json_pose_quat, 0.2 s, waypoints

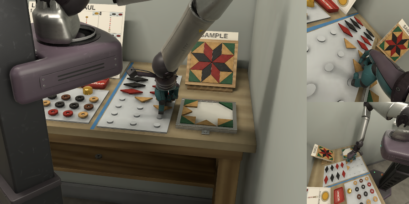R 417 85 5, 0 -1 -100, 70 71 -1, 22, tips 17 21 106, 17 72 108, 6 43 74, -9 40 66, -22 39 60. Base. Camera -315 -735 608, 57 68 -46, 76 -65 0
{"arm": {"position": [0.417, 0.085, 0.005], "rotation": [0.001, -0.381, -0.925, 0.003], "gripper": 0.022, "thumb": [0.017, 0.021, 0.106], "index": [0.017, 0.072, 0.108], "middle": [0.006, 0.043, 0.074], "ring": [-0.009, 0.040, 0.066], "little": [-0.022, 0.039, 0.060]}, "base": [0.000, 0.000, 0.000]}

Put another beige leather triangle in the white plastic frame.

{"arm": {"position": [0.418, 0.085, 0.005], "rotation": [-0.003, -0.383, -0.924, 0.000], "gripper": 0.015, "thumb": [0.017, 0.026, 0.106], "index": [0.017, 0.067, 0.108], "ring": [-0.010, 0.041, 0.066]}, "base": [0.001, 0.000, 0.000]}
